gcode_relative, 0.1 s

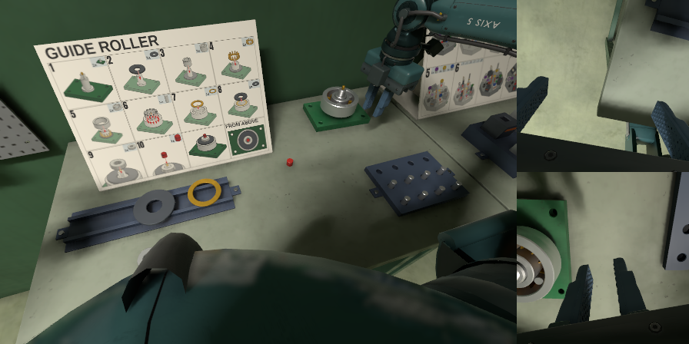R 483 -430 106, 1 -1 -100, -98 -20 -1, 24. L 299 353 145, 0 0 -100, 0 -100 0, 110. Base. Head -17 52. Camera 101 -22 465, 59 -18 -78, -29 -96 0

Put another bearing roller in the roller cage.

T1 G91 G1 X-21.4 Y3.1 Z-7.8
